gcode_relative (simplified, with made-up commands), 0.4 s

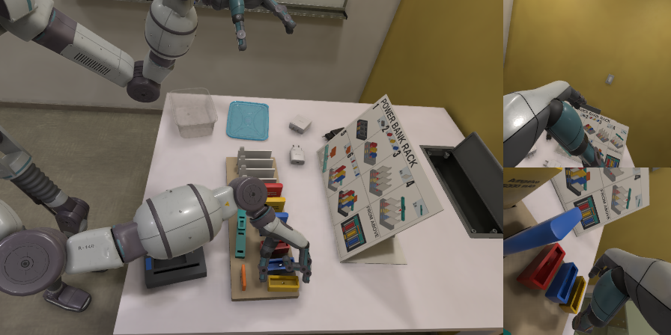R 934 -139 74, 14 -60 -79, 97 22 0, 62, tips 21 2 153, 21 114 155, 8 55 93. L 752 288 493, 64 -55 -53, -73 -64 -22, 119, tips 21 14 152, 30 -130 154, 6 -130 154. Base. Camera 845 -520 876, -7 67 -74, 97 20 10

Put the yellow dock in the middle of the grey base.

T1 G91 G1 X-0.2 Y0.9 Z-21.0 A0.7 B0.1 C0.5 S61.6
